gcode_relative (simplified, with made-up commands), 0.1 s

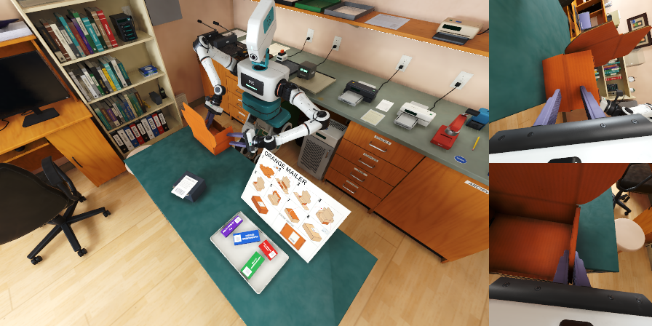R 496 -90 23, 57 -3 -82, -5 -100 0, 9. L 506 166 88, 27 -92 -29, -1 -30 95, 48. Base. Camera 1071 855 920, -45 -46 -77, -70 72 -2

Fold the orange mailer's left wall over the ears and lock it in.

T1 G91 G1 X0.0 Y0.0 Z0.0 A0.0 B0.0 C0.0 S0.0
T2 G91 G1 X0.2 Y-8.0 Z-1.0 A4.9 B-0.3 C-0.5 S71.8
